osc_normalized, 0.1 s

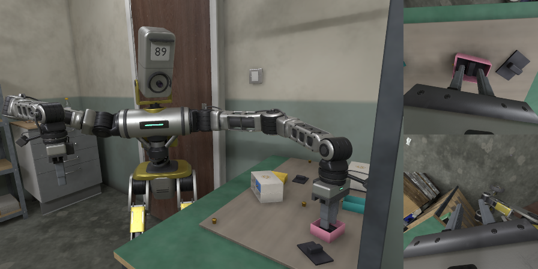R 349 -270 154, 0 0 -100, -89 -45 0, 36. L 520 509 46, 0 0 -100, 50 -86 1, 29. Base. Camera 1082 121 434, -97 7 -21, 8 100 -3

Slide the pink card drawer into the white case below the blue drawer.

[0.000, 0.000, 0.000, 0.000, 0.000, 0.000, 0.34, -0.006, 0.010, 0.062, -0.044, -0.010, 0.172, 0.47, 0.000, 0.000, 0.000]
